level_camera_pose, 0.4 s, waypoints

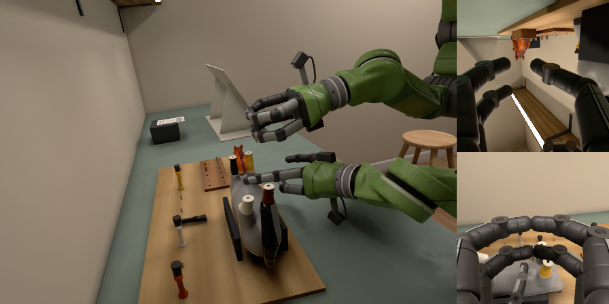R 19 149 471, -97 23 -12, -12 2 99, 0, tips 19 -8 130, 18 5 130, -18 7 131, -18 -8 131. L 85 279 526, -59 21 78, -80 -6 -60, 21, tips 18 4 145, 18 -33 147, -18 -33 146, -18 109 122. Base. Camera 359, -5 38 92, 99 12 0
R505537368403523488488502599000t500500500i500500500m500500500r500500500 L521570382441521578420494440021t500500500i500500500m500500500r500500500 B500500500

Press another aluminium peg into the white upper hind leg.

R503540373401495483483500599000t500501500i500498499m500496498r500504498 L522573382442522579420502440022r500498502
